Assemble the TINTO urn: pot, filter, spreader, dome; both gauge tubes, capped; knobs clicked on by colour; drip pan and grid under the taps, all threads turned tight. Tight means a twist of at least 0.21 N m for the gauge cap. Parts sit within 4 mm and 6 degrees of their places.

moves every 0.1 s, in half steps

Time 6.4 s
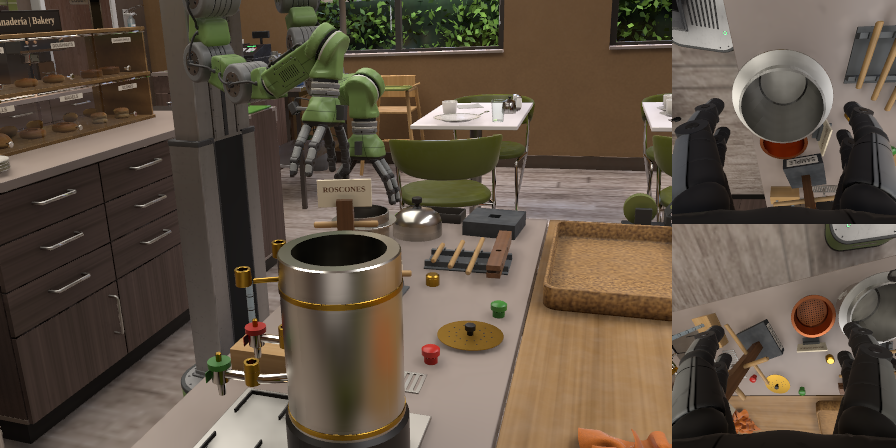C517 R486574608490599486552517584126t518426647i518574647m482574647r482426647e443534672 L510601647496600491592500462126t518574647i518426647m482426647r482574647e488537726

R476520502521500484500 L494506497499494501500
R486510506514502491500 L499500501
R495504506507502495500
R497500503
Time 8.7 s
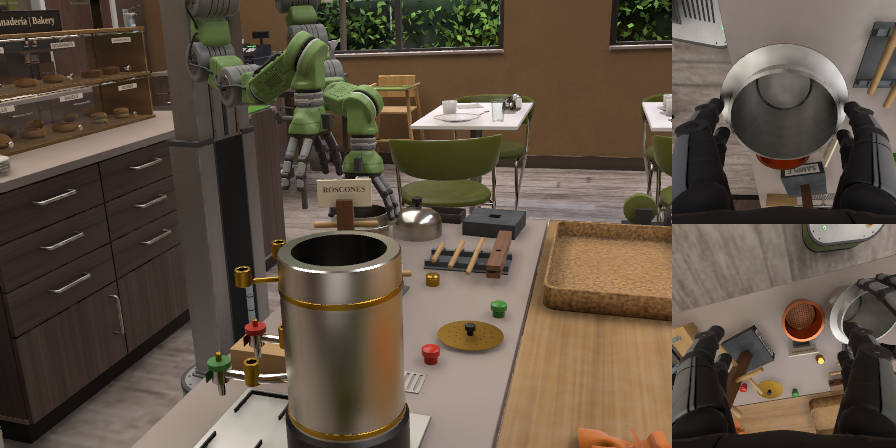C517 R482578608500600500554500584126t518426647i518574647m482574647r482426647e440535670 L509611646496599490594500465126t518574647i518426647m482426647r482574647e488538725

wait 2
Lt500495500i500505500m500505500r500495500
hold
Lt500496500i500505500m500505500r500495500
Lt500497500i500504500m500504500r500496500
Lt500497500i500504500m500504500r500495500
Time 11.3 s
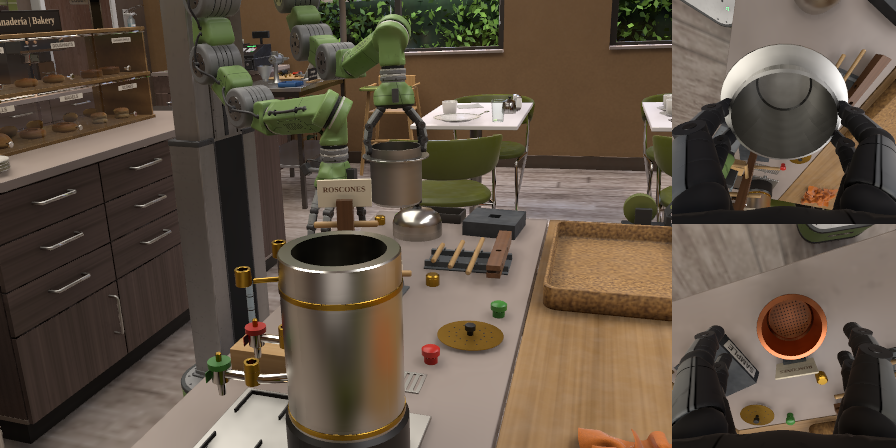C517 R494611613499600500557500582126t518426647i518574647m482574647r482426647e443547672 L531570648500599489600500504108t519563647i518439647m482438647r482562647e497527724

R522560515499504499500 L561404510501468499500
R515540511 L560406512500468500500
R507520507 L560406512500468500500
R502506504 L560408512500468500500
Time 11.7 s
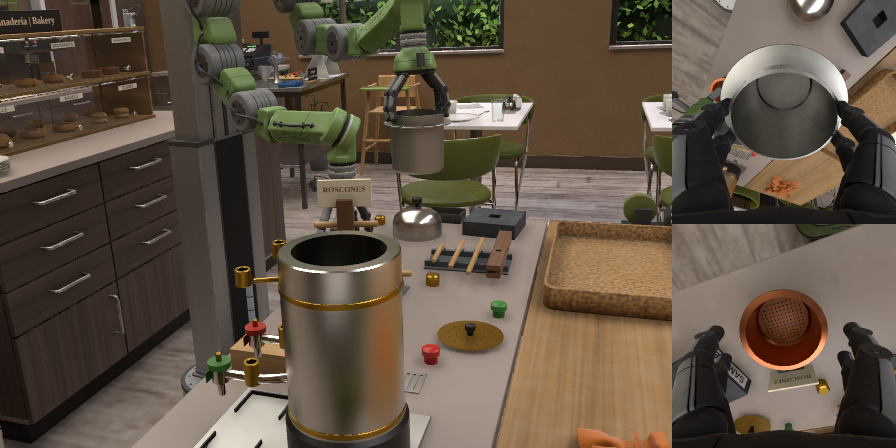C517 R497618615500600500558500582126t518426647i518574647m482574647r482426647e445550672 L544552650503599490596500527108t519563647i518439647m482438647r482562647e504515721

L561406510500466500500
L560406512500468500500
L557410512501470499500
L551418512499472499500
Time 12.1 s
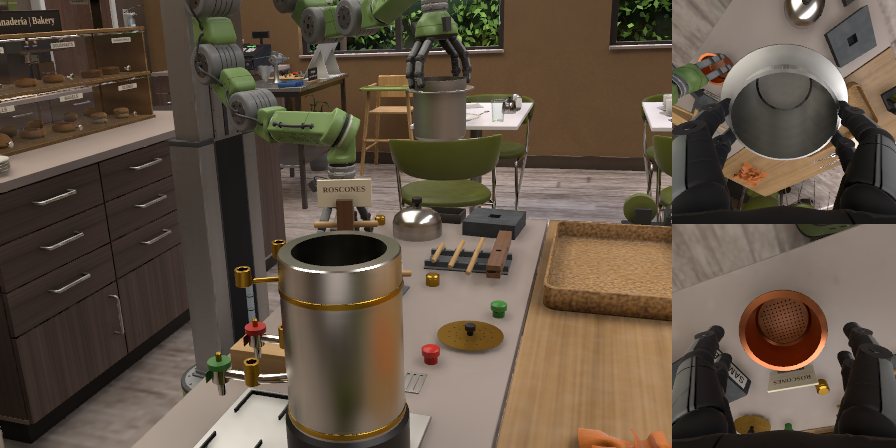C517 R497619615500600500558500582126t518426647i518574647m482574647r482426647e445550672 L555536651504600491589500547108t519563647i518439647m482438647r482562647e512499718

L542432511499476499500
L529454510499484499500
L513472507500492500500
L503486506
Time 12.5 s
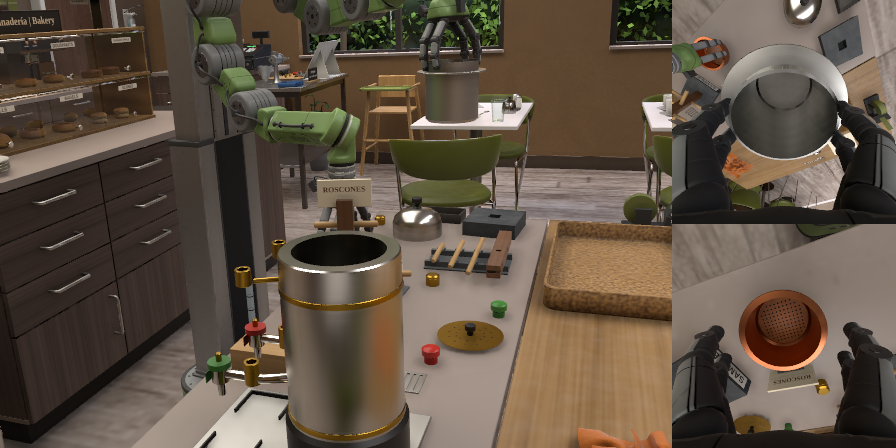C517 R497619615500600500558500582126t518426647i518574647m482574647r482426647e444550672 L562526652506599492582500558108t519563647i518439647m482438647r482562647e516490717

hold
hold
R500498503
hold
hold
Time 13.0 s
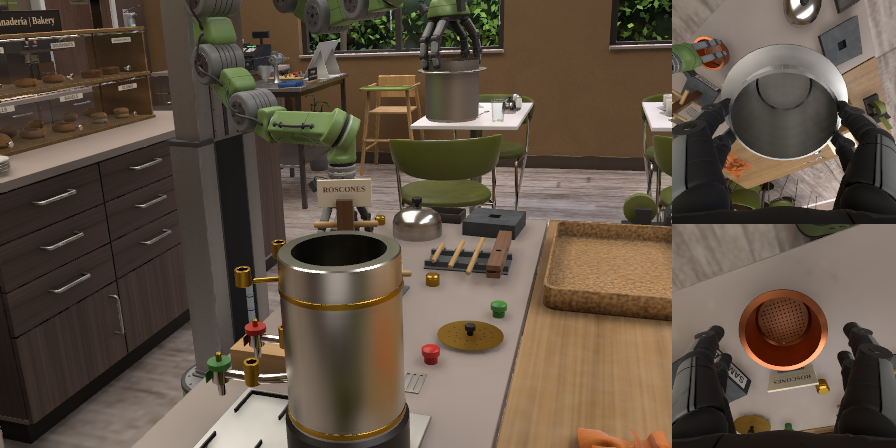C517 R497619615500600500558500582126t518426647i518574647m482574647r482426647e445550672 L563525652506599492582500558108t519563647i518439647m482438647r482562647e516489717

L495496509
hold
hold
hold
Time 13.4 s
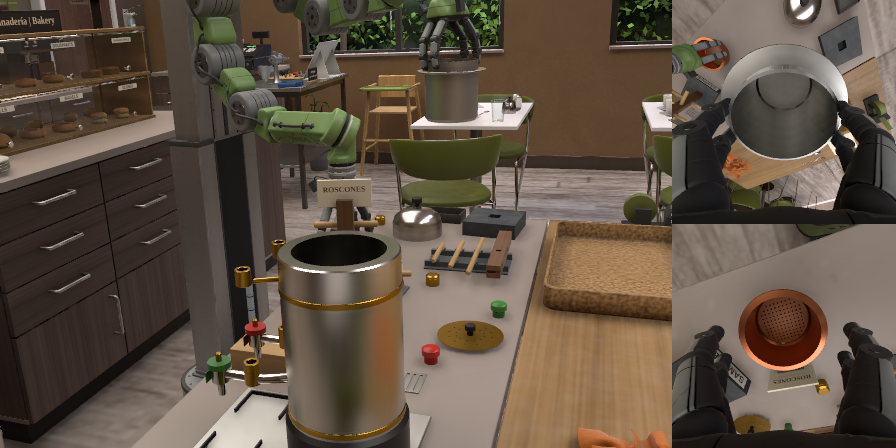C517 R497619615500600500558500582126t518426647i518574647m482574647r482426647e445550672 L562526652506599492582500557108t519563647i518439647m482438647r482562647e516490717

hold
R499510501
R499522499
R499528499
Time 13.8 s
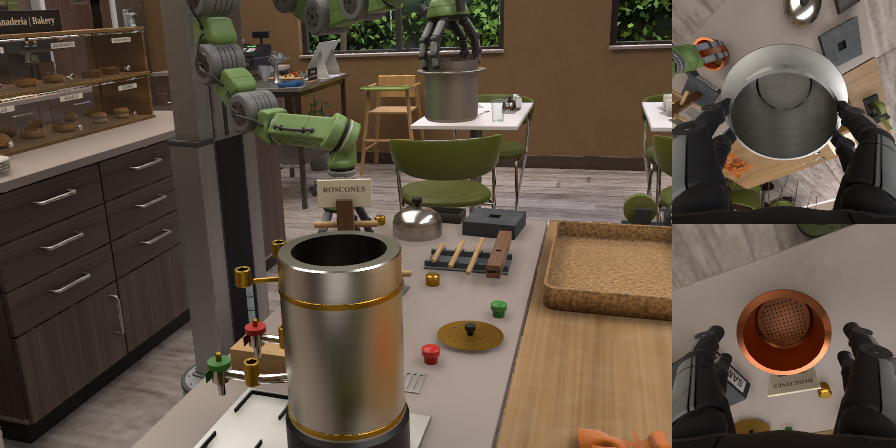C517 R497622614500600500558500582126t518426647i518574647m482574647r482426647e445550671 L562526652506599492582500557108t519563647i518439647m482438647r482562647e516490717

R499526501
R499516504
hold
hold
hold
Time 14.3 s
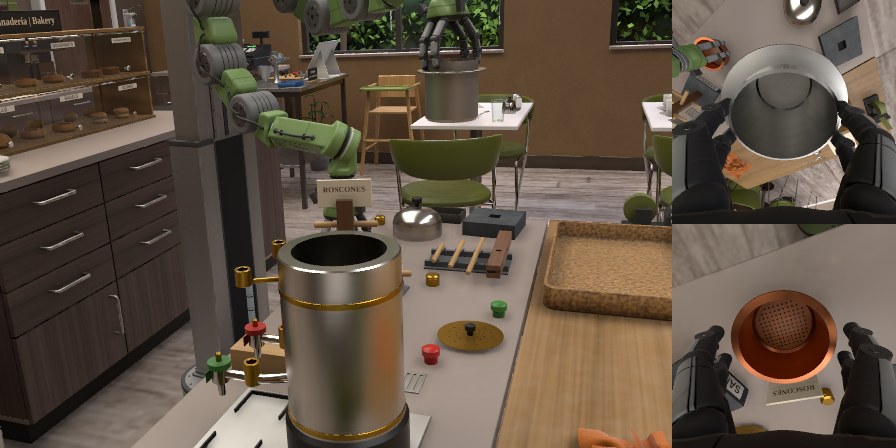C517 R497625614500600500558500582126t518426647i518574647m482574647r482426647e445551671 L562526652506599492582500557108t519563647i518439647m482438647r482562647e516490717

hold
Rt500503500i500497500m500497500r500503500
Rt500505500i500495500m500495500r500505500
Rt500505500
Rt500504500i500496500m500496500r500504500
Rt500503500i500496500m500496500r500504500
Rt500503500i500496500m500496500r500504500
Rt500503500i500496500m500496500r500504500
Rt500503500i500496500m500496500r500499500
Rt500503500i500501500m500501500r500499500
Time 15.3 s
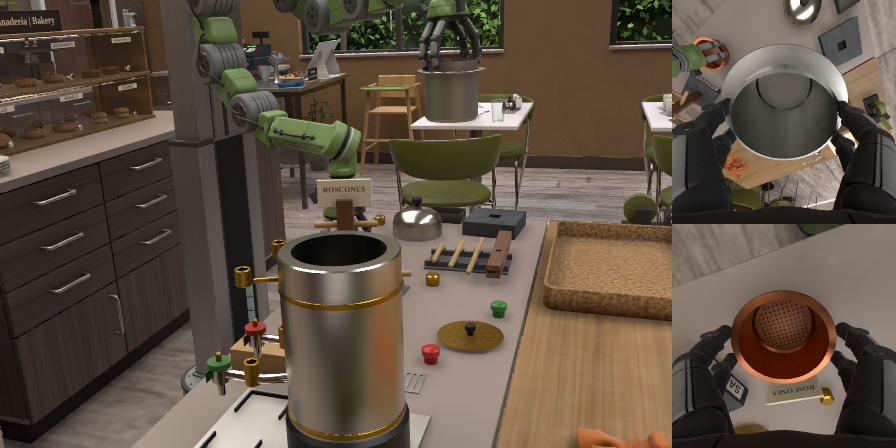C517 R497625614500600500558500582112t518436647i518564647m482563647r482435646e445551671 L562526652506599492582500557108t519563647i518439647m482438647r482562647e516490717

Rt500499500i500498500m500499500r500503500
Rt500503501i500492501m500492501r500510501
Rt500508502i500485502m500486502r500515502
R499494501t500509502i500484503m500485503r500516503
R499484501m500486502r500516503
R499468501 Li501539500m501540500r501461500
R503446503i500486502 Li501539500m501540500r501461500
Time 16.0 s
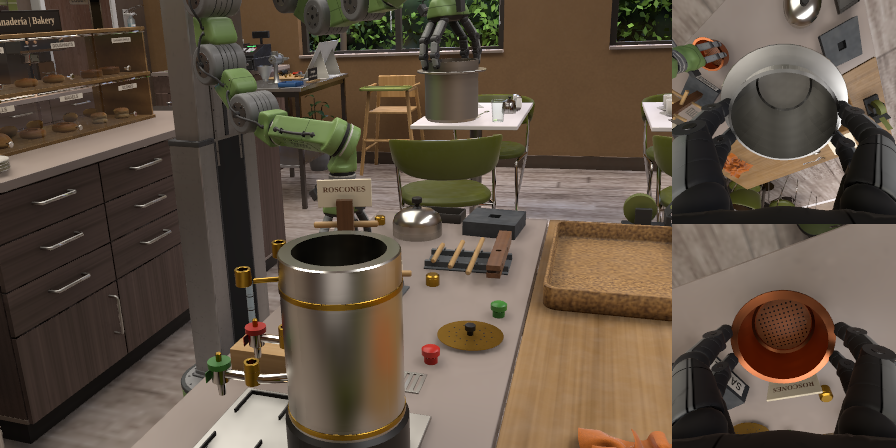C517 R497622614500600500558500582109t519437647i518562647m482561647r482436647e445551671 L562526652506599492582500557108t519563647i518439647m482438647r482562647e516490717

R510428501500502500500 Li501539500m501539500r501461500
R525412496500504500500 Li501538500m501539500r501461500
R539402493500506500500 Li501538500m501539500r501461500
R549398491500506500500 Li501539500m501539500r501461500
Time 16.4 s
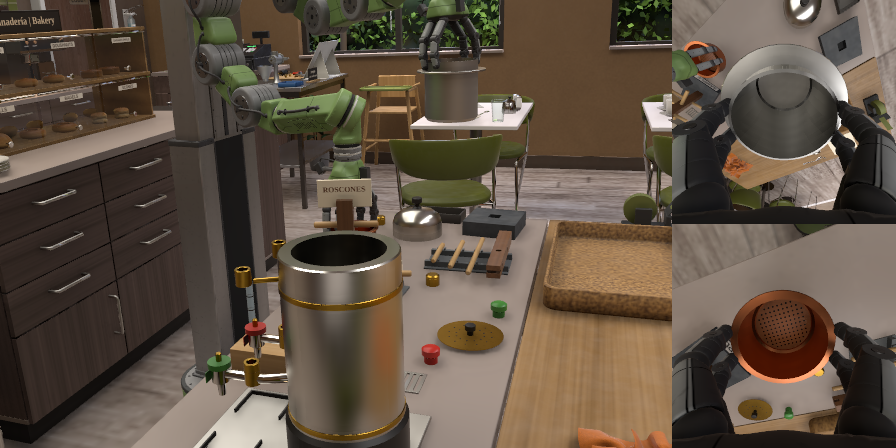C517 R502606613500600500560500580109t519437647i518562647m482561647r482436647e448546669 L562526652506599492582500557108t519563647i518439647m482438647r482562647e516490717

R551396489500508500500 Li501539500m501539500r501461500
R551396489501508501500 Li501539500m501539500r501461500
R552396491501508501500 Li501538500m501539500r501461500
R551398492500506500500 Li501538500m501539500r501461500
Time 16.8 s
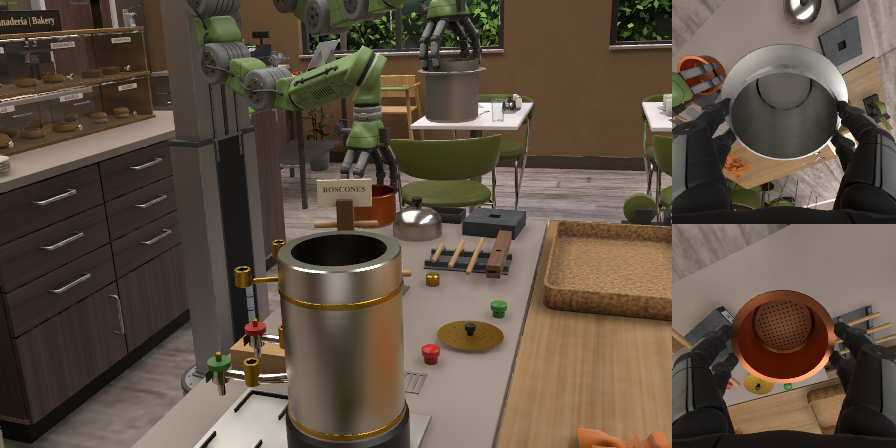C517 R513585610500600500564500577109t519437647i518562647m482561647r482436647e457535663 L562526652506599492582500557108t519563647i518439647m482438647r482562647e516490717

R549398491500506500500 Li501539500m501539500r501461500
R549396491500508500500 Li501539500m501539500r501461500
R551396489500508500500 Li501538500m501539500r501461500
R551396492499508499500 Li501538500m501539500r501460500
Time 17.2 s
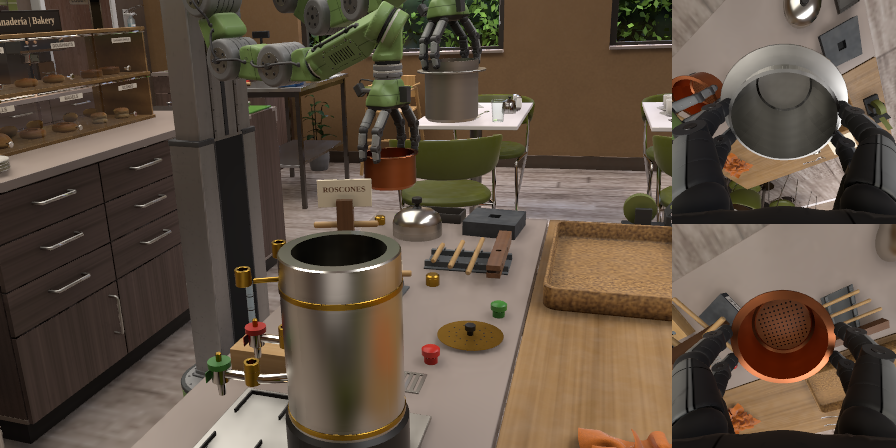C517 R523566608500600500568500573109t519437647i518562647m482561647r482436647e467520657 L562526652506599492582500557108t519563647i518439647m482438647r482562647e516490717

R549396491499508499500 Li501538500m501540500r501460500
R549396491500508500500 Li501539500m501540500r501461500
R548398492500506500500 Li501539500m501540500r501461500
R546402494499506499500 Li501538500m501540500r501461500
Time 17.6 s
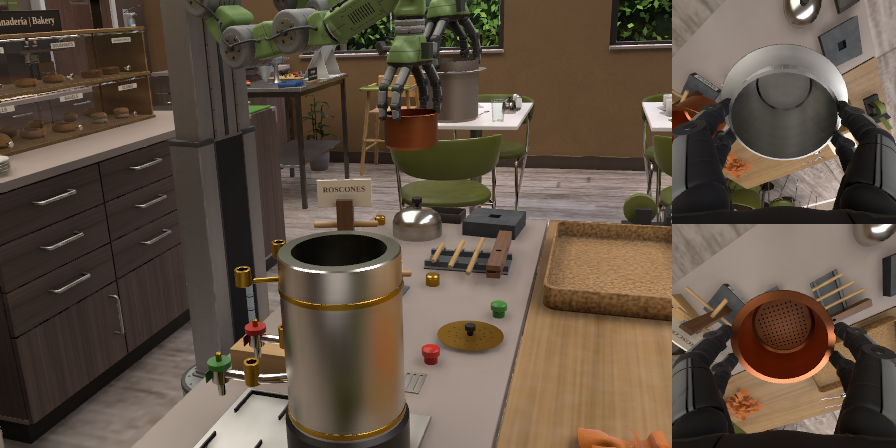C517 R535543605499600500572500569109t519437647i518562647m482561647r482436647e477502652 L562526652506599492582500557108t519563647i518439647m482438647r482562647e516490717

R541412494500506497500 Lt499476501i501538499m501539499r501460499
R528432496499506499500 Li501538499m501540499r501460499
R517456499 Li501538500m501540500r501461500
R506478503 Li502538500m501540500r501461500
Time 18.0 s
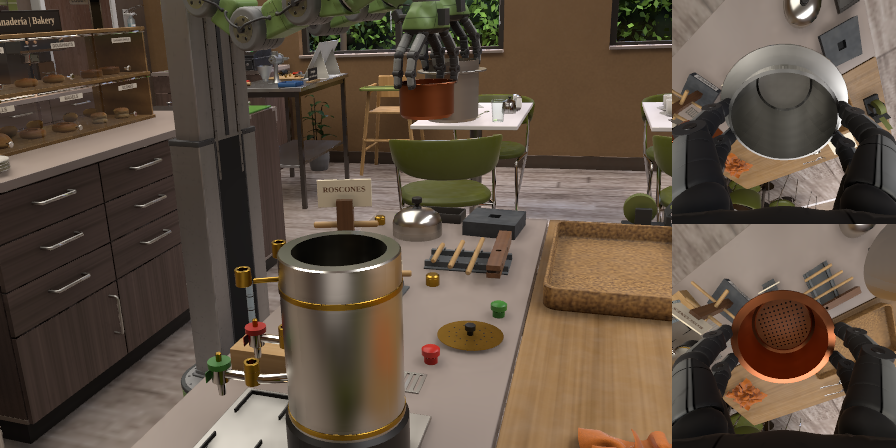C517 R543529603499600500575500566109t519437647i518562647m482561647r482436647e483489649 L562526652506599492582500557108t518563647i518439647m482438647r482562647e516490717

Li502538500m502540500r502460500
Li502538500m502540500r502460500
R496496507r501517503 Li502538500m502540500r502460500
Li502538500m502540500r502460500
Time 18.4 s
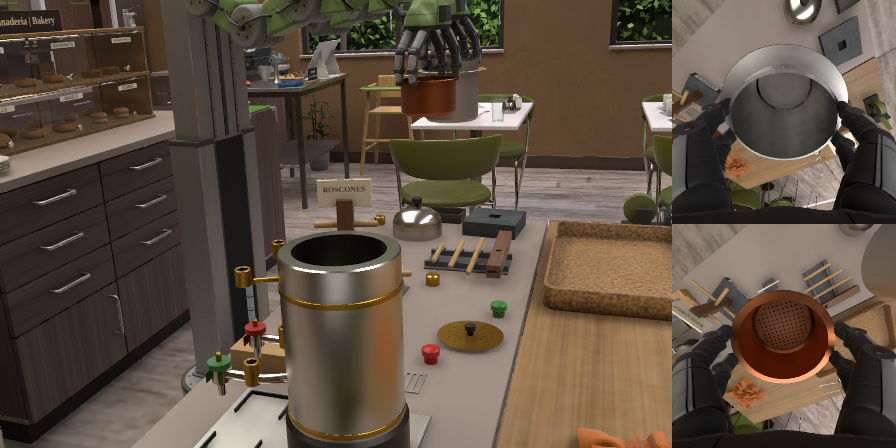C517 R543529603500600500575500566109t519437647i518562647m482561647r482436647e484488649 L562526652506599492582500557108t518563647i518439647m482438647r482562647e516490717

Li502538500m502540500r502460500 B501497499
Li502538500m502540500r502460500 B504492498
Li502538500m502540500r502460500 B507487496
Li502538500m502540500r502460500 B509481495
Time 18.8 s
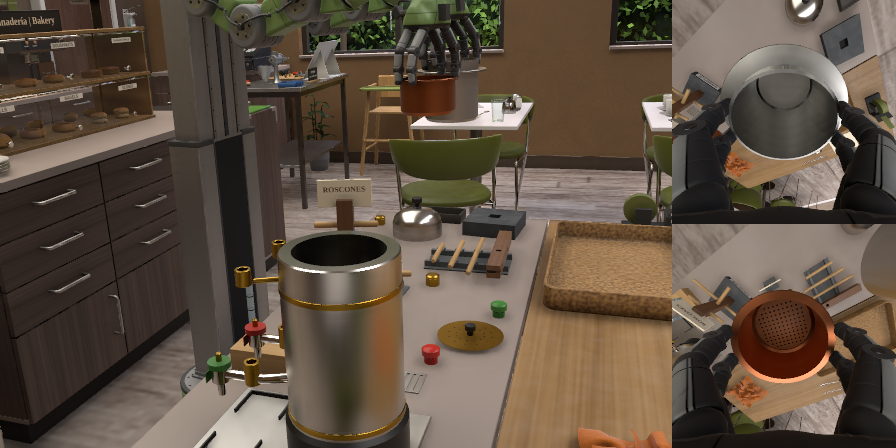C517 R542528601500600499575500566109t519437647i518562647m482561647r482436647e483488645 L562525651506599491582500557108t518563647i518439647m482438647r482562647e516490714

Li502538500m502540500r502460500 B511475493
L494496497i502538500m502540500r502460500 B514470492
Li502538500m502540500r502460500 B516465490
Li502538500m502540500r502460500 B518460489
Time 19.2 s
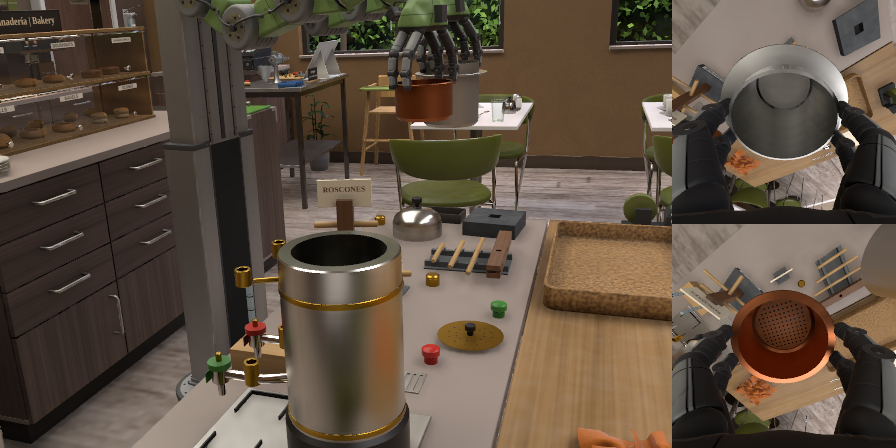C517 R539528586500600500576500565109t519437647i518562647m482561647r482436647e480488631 L559526635505599491583500555108t518563647i518439647m482438647r482562647e514490698

Li502538500m502540500r502460500 B520456488
Li502538500m502540500r502460500 B522453487
Li502538500m502540500r502460500 B523449485
Li502538500m502540500r502460500 B524446484
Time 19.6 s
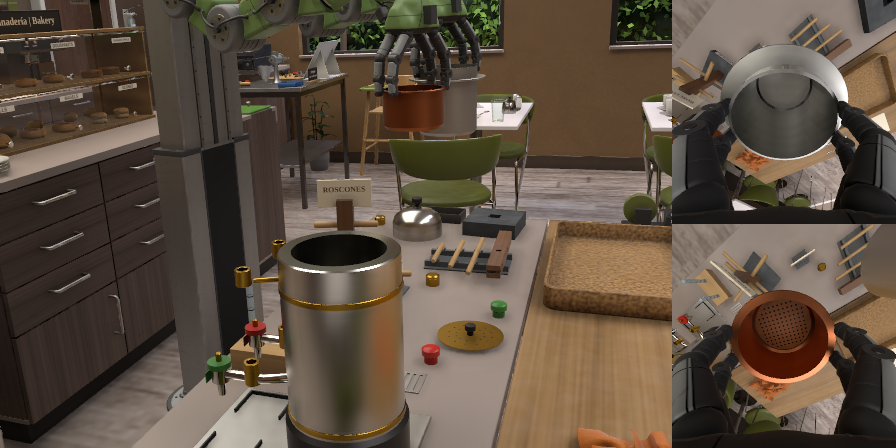C517 R530529558500600500579500561109t519437647i518562647m482561647r482436647e473488607 L552526606505599491586500552108t518563647i518439647m482438647r482562647e510490673

Li502538500m502540500r502460500 B525443484
Li502538500m502540500r502460500 B527441484
Li502538500m502540500r502460500 B528439483
Li502538500m502540500r502460500 B528438483
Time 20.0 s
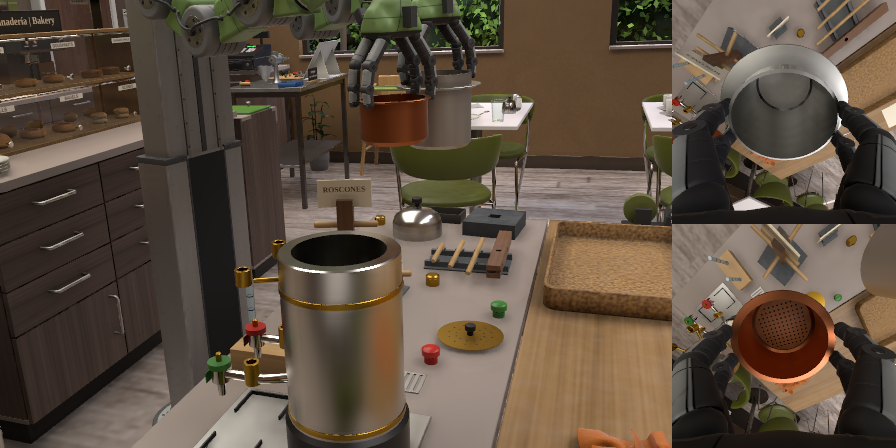C517 R519529530500600500582500558109t519437647i518562647m482561647r482436647e464488578 L544525577505599491588500548108t518563647i518439647m482438647r482562647e504490643

Li502538500m502540500r502460500 B528437482
Li502538500m502540500r502460500 B529437482
Li502538500m502540500r502460500 B529437482
Rt499508501i501487502m501487502r501517503 Li502538500m502540500r502460500 B528438483
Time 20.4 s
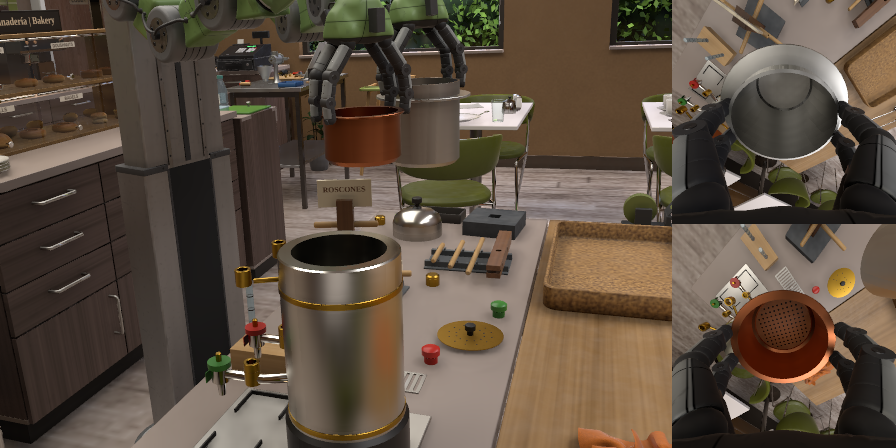C517 R505529497500600500584500554109t519437647i518562647m482561647r482436647e453488548 L533526542504599491590500544108t518563647i518439647m482438647r482562647e496490610

Li502538500m502540500r502460500 B527439483
Li502538500m502540500r502460500 B526442484
Li502538500m502540500r502460500 B525444484
Li502538500m502540500r502460500 B524447485
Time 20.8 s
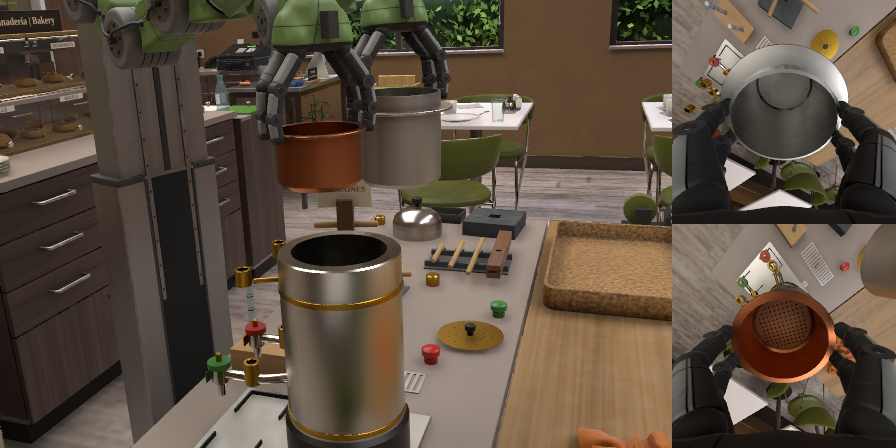C517 R489529462500600500587500549109t518437647i518562647m482562647r482436647e441488520 L518526506504599491592500539108t518563647i518439647m482438647r482562647e487490580

Li502538500m502540500r502460500 B523450486
Li502538500m502540500r502460500 B521454488
Li502538500m502540500r502460500 B519458488
Li502538500m502540500r502460500 B517463489
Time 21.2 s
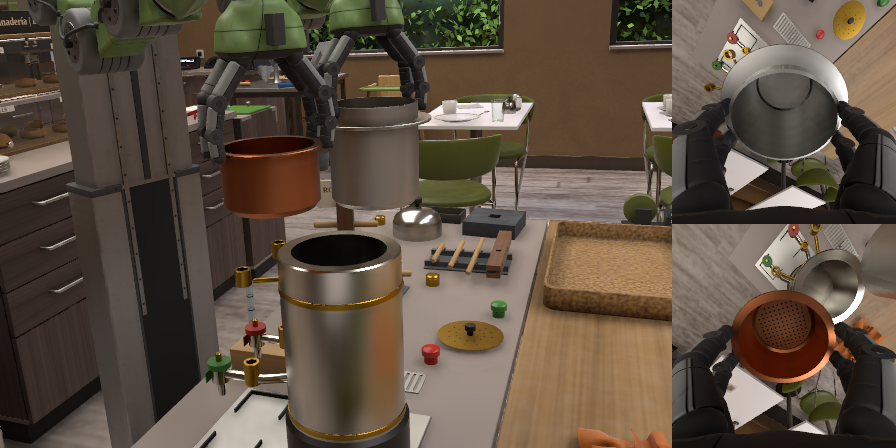C517 R476529438500600500589500545109t518437647i518562647m482562647r482436647e430488498 L507526481503600491594500535108t518563647i518439647m482438647r482562647e479490556

Li502538500m502540500r502460500 B515468491
Li502538500m502540500r502460500 B512473493
Li502538500m502540500r502460500 B510478494
Li502538500m502540500r502460500 B508483495
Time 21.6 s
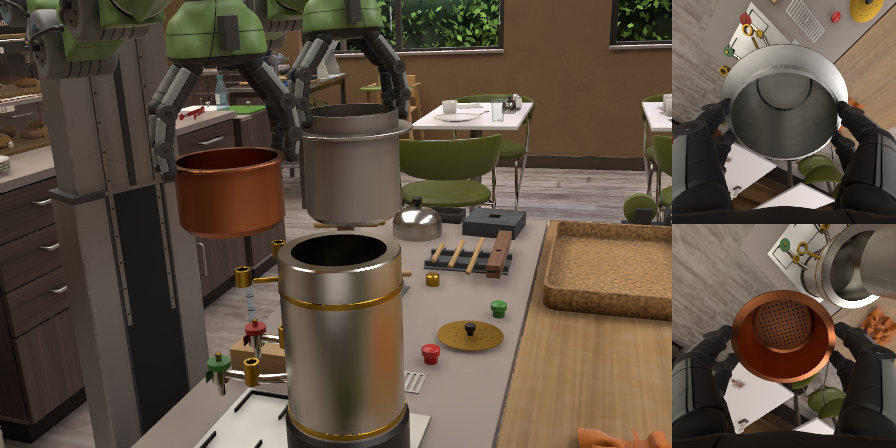C517 R468529425500600500590500544109t518437647i518562647m482562647r482436647e423488485 L501526467503599491594500533108t518563647i518439647m482438647r482562647e473490542

Li502538500m502540500r502460500 B506489497
Li502538500m502540500r502460500 B502495499
Li502538500m502540500r502460500
Li502538500m502540500r502460500
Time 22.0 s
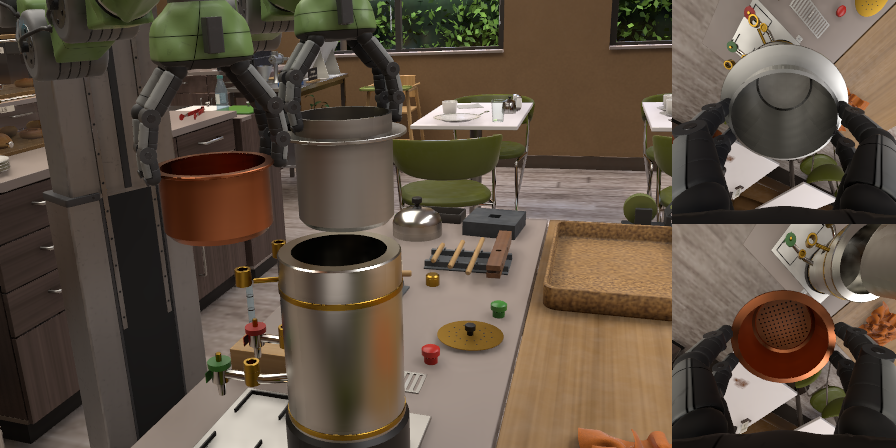C517 R466529420500600500590500543109t518437647i518562647m482562647r482436647e422488482 L498526462503600491595500532108t518563647i518439647m482438647r482562647e472490538

Li502538500m502540500r502460500
Li502538500m502540500r502460500
Li502538500m502540500r502460500
Li502538500m502540500r502460500
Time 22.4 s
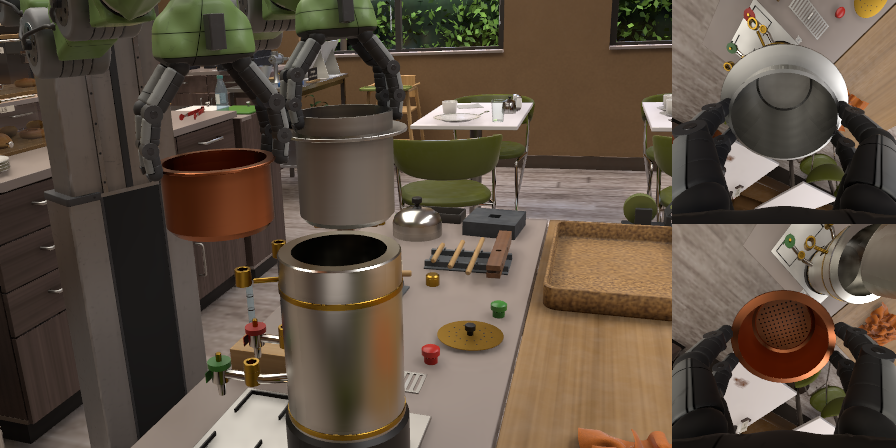C517 R466528421500600500590500543109t518437647i518562647m482562647r482436647e422488482 L498525463503599490595500532108t518563647i518439647m482438647r482562647e472490538

Li502538500m502540500r502460500
Li502538500m502540500r502460500
Li502538500m502540500r502460500
Li502538500m502540500r502460500
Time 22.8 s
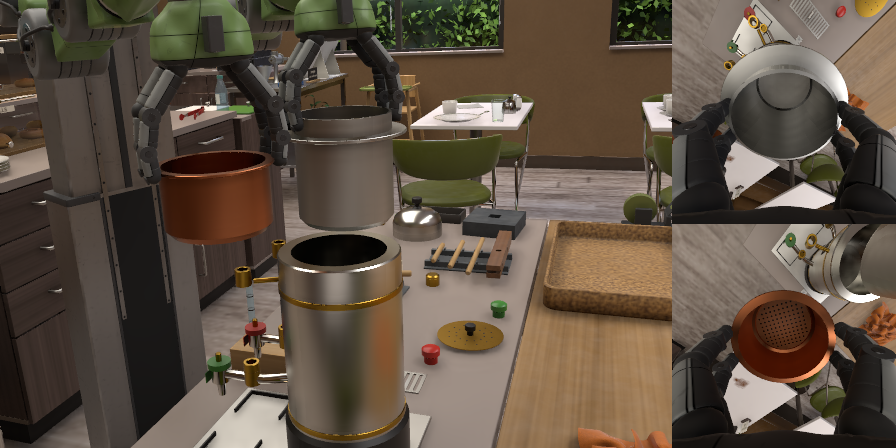C517 R466529421500600500590500543109t518437647i518562647m482562647r482436647e422488482 L498526463503599490595500532108t518563647i518439647m482438647r482562647e472490538

L498496509i502538500m502540500r502460500
L493502505500498500500i502538500m502540500r502460500
L490512502500494500500i502538500m502540500r502460500
L486522501500490500500i502538500m502540500r502460500
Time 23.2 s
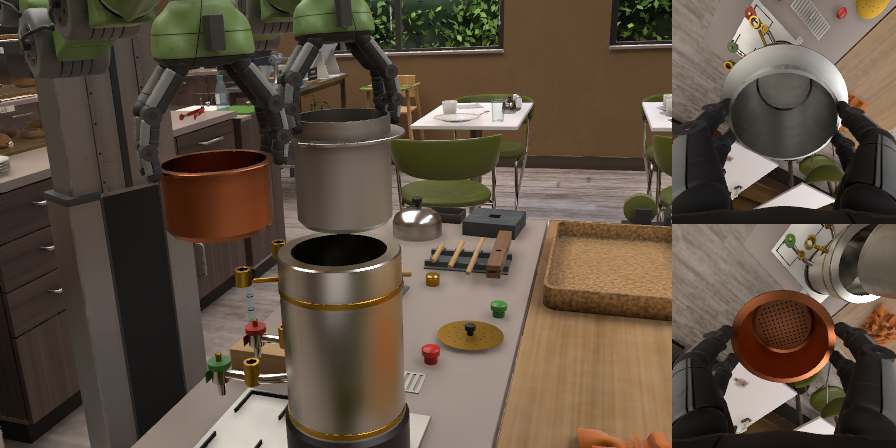C517 R466529421500600500590500543109t518437647i518562647m482562647r482436647e422488481 L498526463503600491594500533108t518563647i518439647m482438647r482562647e471491538

L484528499500488500500i502538500m502540500r502460500
L486522501500490500500i502538500m502540500r502460500
L489512503500492500500i502538500m502540500r502460500
Li502538500m502540500r502460500
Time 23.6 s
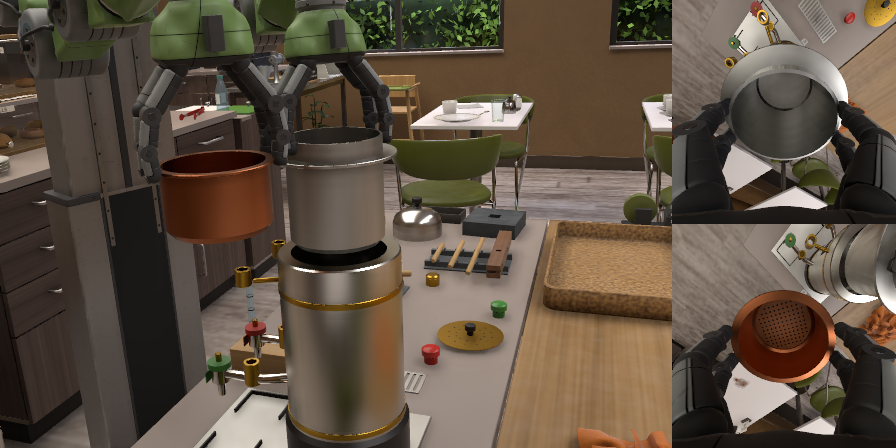C517 R466529421500600500590500543109t518437647i518562647m482562647r482436647e422488482 L495533461504600491591500541108t518563647i518439647m482438647r482562647e470495537

Li502538500m502540500r502460500
Li502538500m502540500r502460500
Li502538500m502540500r502460500
L500498506i502538500m502540500r502460500
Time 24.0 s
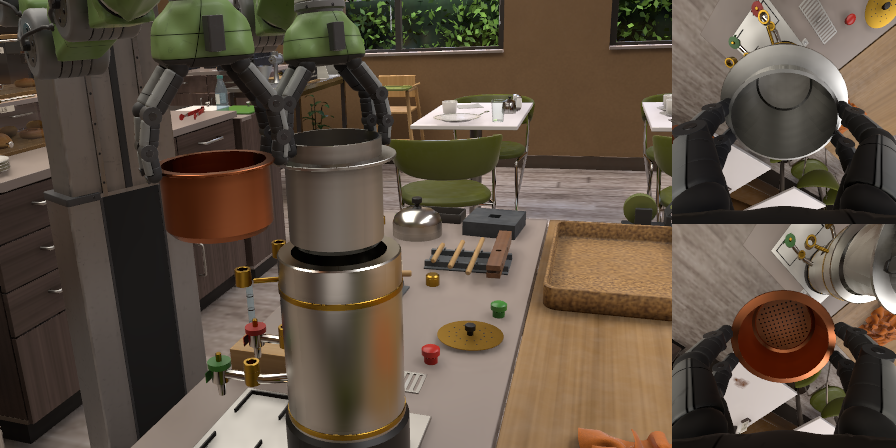C517 R466529421500600500590500543109t518437647i518562647m482562647r482436647e422488482 L495533461504600491591500542108t518563647i518439647m482438647r482562647e470495537

L500506506499500499500i502538500m502540500r502460500
Ri501487502m501486502r501517502 L500520506i502538500m502540500r502460500
L500538506i502538500m502540500r502460500
L499552507i502538500m502540500r502460500
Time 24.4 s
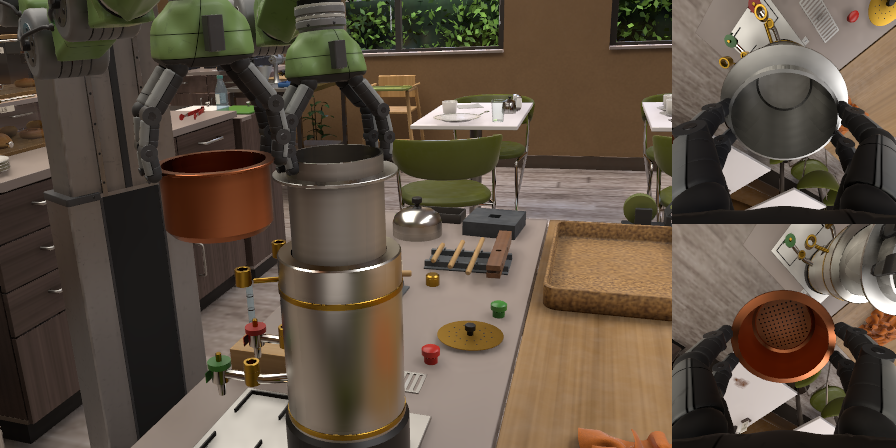C517 R466529421500600500590500543109t518437647i518562647m482562647r482436647e422488481 L495538461505599491591500542108t518563647i518439647m482438647r482562647e469499538

L499558507i502538500m502540500r502460500
L499558507i502538500m502540500r502460500
L499558507i502538500m502540500r502460500
L497556506i502538500m502540500r502460500
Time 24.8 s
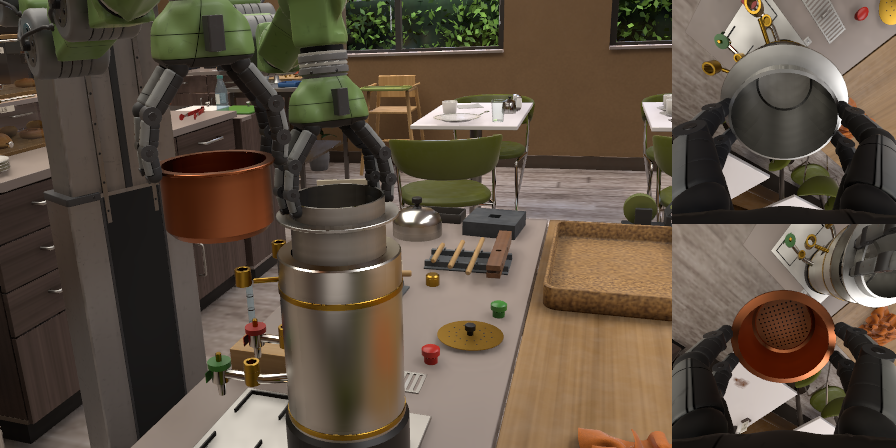C517 R466529421500600500590500543109t518437647i518562647m482562647r482436647e422488482 L495551461504600491591500542108t518563647i518439647m482438647r482562647e469507539

L497552506i502538500m502540500r502460500
L499544507i502538500m502540500r502460500
L499530507i502538500m502540500r502460500
L499516507i502538500m502540500r502460500
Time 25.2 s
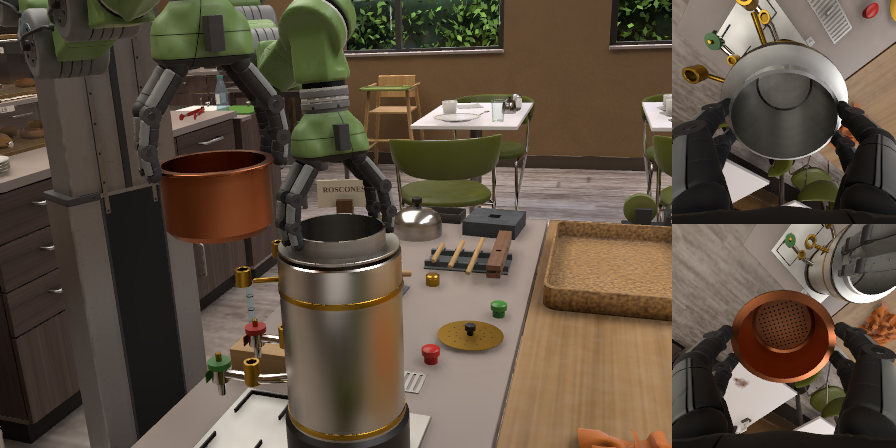C517 R466529421500600500590500543109t518437647i518562647m482562647r482436647e422488482 L495562461504600491591500542108t518563647i518439647m482438647r482562647e469512540

Li502538500m502540500r502460500
Li502538500m502540500r502460500
L499494504i502538500m502540500r502460500
Li502538500m502540500r502460500
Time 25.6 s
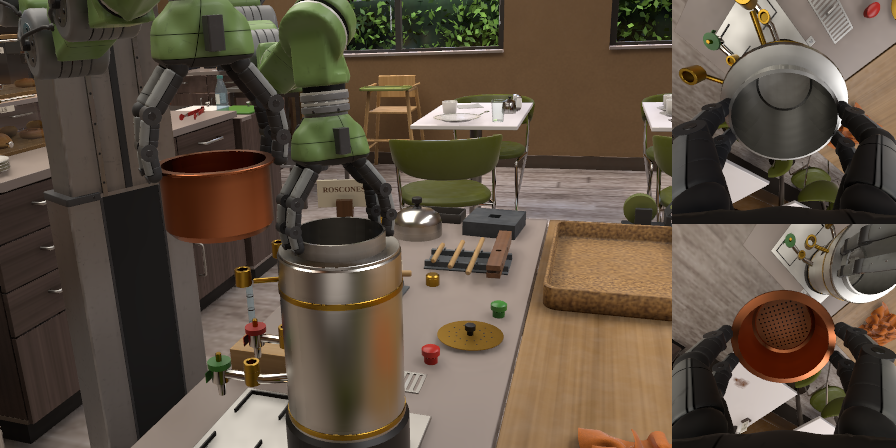C517 R466529421500600500590500543109t518437647i518562647m482562647r482436647e422488482 L495563461504599491591500542108t518563647i518439647m482438647r482562647e469512540

R497496506 Li502538500m502540500r502460500
Li502538500m502540500r502460500
Li502538500m502540500r502460500
Li502538500m502540500r502460500
Li502538500m502540500r502460500
Li502538500m502540500r502460500
Li502538500m502540500r502460500
Li502538500m502540500r502460500
L499496507t499478501i501534500m501536500r501464500
Lt500490502i501515502m501516502r501484502
Lt500501500i500499500m500500501r500501500
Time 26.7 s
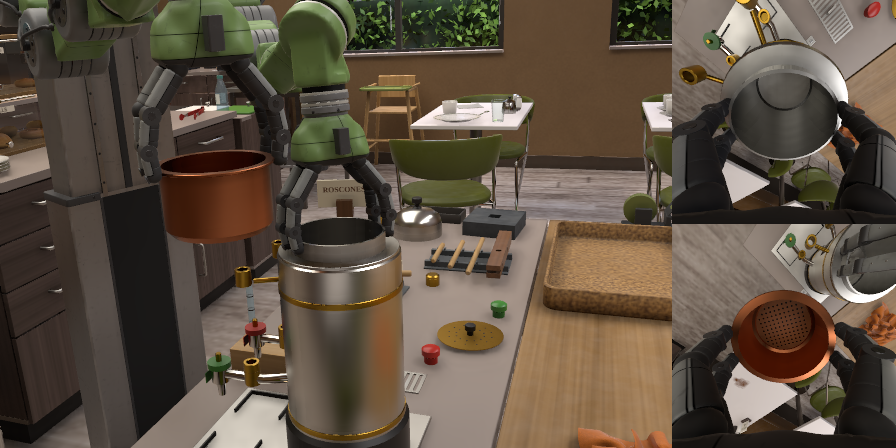C517 R466529421500600500590500543109t518437647i518562647m482562647r482436647e422488481 L495563461504599491591500542109t518563647i518438647m482438647r482563647e469513540

Lt500501500m500499500
Lt500501500i500499500m500499500r500501500
Lt500502500i500499500m500499500r500502500
Lt500503500i500497500m500497500r500504500
Lt500509500i500491500m500491500r500509500
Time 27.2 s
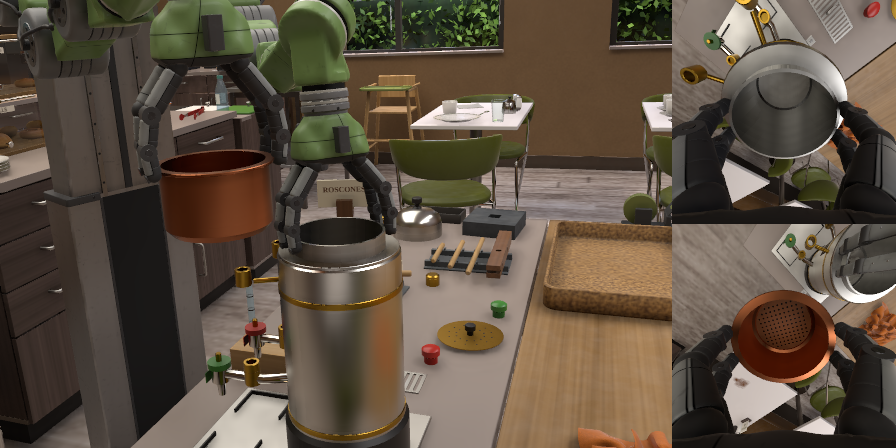C517 R466529421500600500590500543109t518437647i518562647m482562647r482436647e422488481 L495562461505599491591500542116t519567647i518435647m482434647r482566647e469512540

hold
Li500495500
L499498504
L499492504i500499500
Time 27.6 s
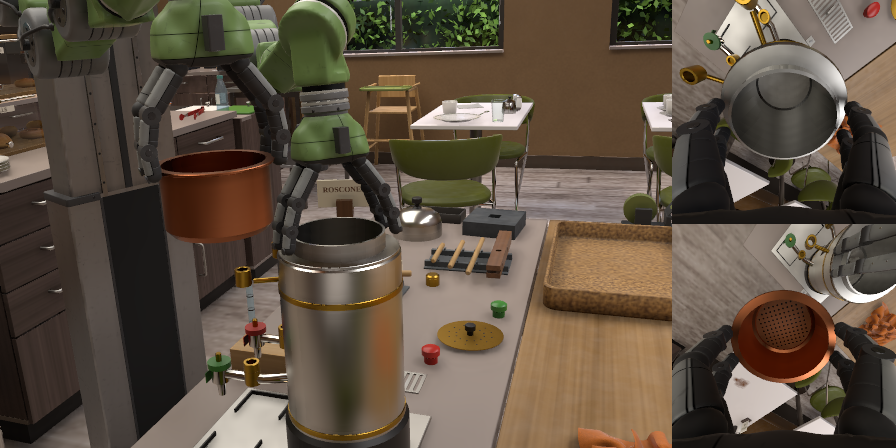C517 R466529421500600500590500543109t518437647i518562647m482562647r482436647e422488481 L495563461504599491591500542126t519575647i518427647m482426647r482574647e469512540

L499484504t500499500
L500472506
L499462507
L499462507
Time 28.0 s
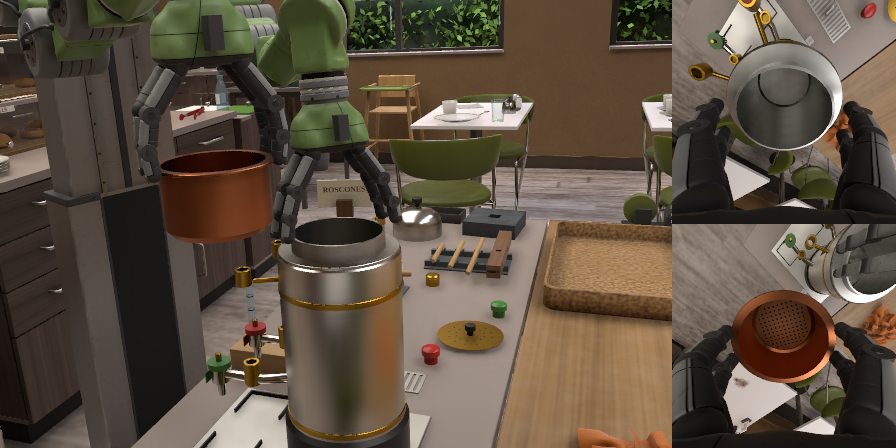C517 R466529421500600500590500543109t518437647i518562647m482562647r482436647e422488481 L495558461505599491591500542126t519574647i518426647m482426647r482574647e469510540

L497472506
L500484506
hold
L500496506
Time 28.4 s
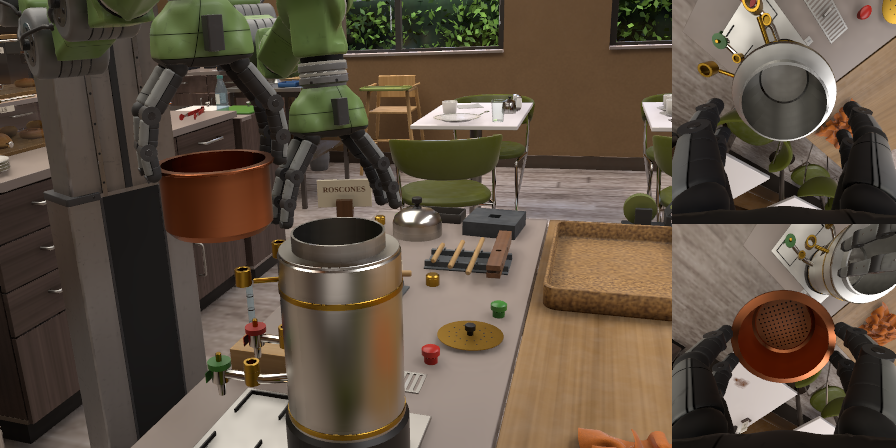C517 R466529421500600500590500543109t518437647i518562647m482562647r482436647e422488481 L495554461505599491591500542126t519574647i518426647m482426647r482574647e469508539

hold
Lt500499500i500501500m500501500r500499500
R503498514 L507494510500498500500t500494500i500507500m500507500r500493500
R512502525 L518488516500494500500t500489500i500512500m500511500r500488500
R527508547 L539478528499484499500t500489499i500511499m500510499r500489499
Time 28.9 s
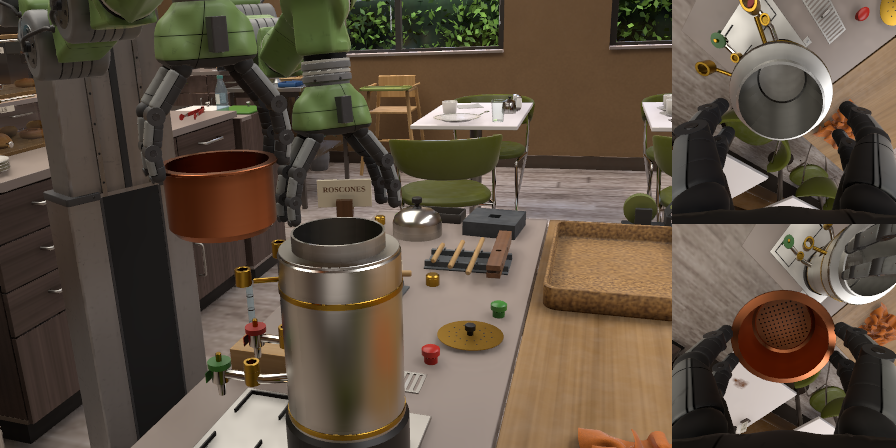C517 R467529423500600500590500543109t518437647i518562647m482562647r482436647e422489483 L497553462505599491590500543118t519567647i518433647m482434647r482566647e470508540

R542516566 L564468540499476499500t500492499i500510499m500510499r500490499
R556522584e524520541 L579466551497470500500t500494500i500511500m500510500r500489500e524494506
R562522592501502501500 L587468559499466499500t500495500i500512500m500512500r500488500e545498519
R565524595 L583488566499462499500t500494500i500512500m500512500r500488500e541514527
